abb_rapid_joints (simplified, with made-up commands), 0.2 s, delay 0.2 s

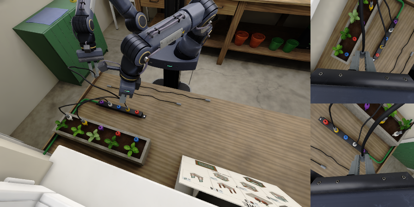R joints 14 16 18 102 -29 43 -28, 515 -247 247, 39 7 -92, 64 -73 22, 12. L joints -15 52 15 47 -17 71 -43, 646 -9 305, 22 -34 -91, -92 -38 -8, 12. Torso joints 508. Base. Camera 913 250 776, -50 -22 -84, -32 94 -6
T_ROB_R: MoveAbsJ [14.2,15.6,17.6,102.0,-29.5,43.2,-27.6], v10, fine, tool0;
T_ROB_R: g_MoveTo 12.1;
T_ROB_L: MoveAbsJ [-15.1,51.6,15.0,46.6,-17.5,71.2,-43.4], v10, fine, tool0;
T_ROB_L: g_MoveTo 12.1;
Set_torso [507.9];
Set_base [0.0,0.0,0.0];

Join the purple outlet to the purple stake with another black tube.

T_ROB_R: MoveAbsJ [24.8,17.7,18.7,104.9,-20.3,28.0,-34.1], v300, fine, tool0;
T_ROB_R: g_MoveTo 0.0;
T_ROB_L: MoveAbsJ [-16.6,61.5,17.4,39.1,-14.3,61.2,-40.5], v300, fine, tool0;
T_ROB_L: g_MoveTo 0.1;
Set_base [0.0,0.2,0.0];
